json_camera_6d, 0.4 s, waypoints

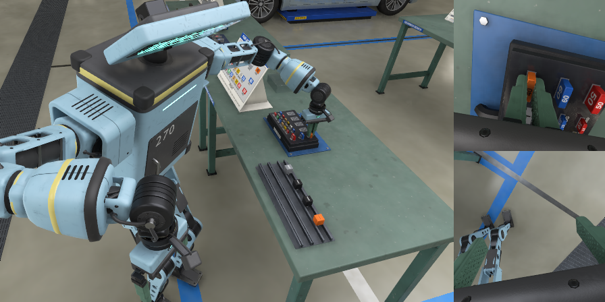R -126 246 670, -4 77 64, -47 55 -69, 110. L 382 -81 1511, -4 77 64, -96 14 -24, 8. Base. Camera 952, 4 -77 -64
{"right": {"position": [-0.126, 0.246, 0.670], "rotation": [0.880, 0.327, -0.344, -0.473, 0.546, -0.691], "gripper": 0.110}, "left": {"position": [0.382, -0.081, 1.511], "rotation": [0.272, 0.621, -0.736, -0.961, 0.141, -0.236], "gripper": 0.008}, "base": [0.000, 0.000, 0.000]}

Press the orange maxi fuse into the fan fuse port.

{"right": {"position": [-0.126, 0.245, 0.670], "rotation": [0.880, 0.326, -0.345, -0.473, 0.546, -0.691], "gripper": 0.110}, "left": {"position": [0.383, -0.080, 1.511], "rotation": [0.276, 0.623, -0.732, -0.960, 0.152, -0.234], "gripper": 0.024}, "base": [0.000, 0.000, 0.000]}
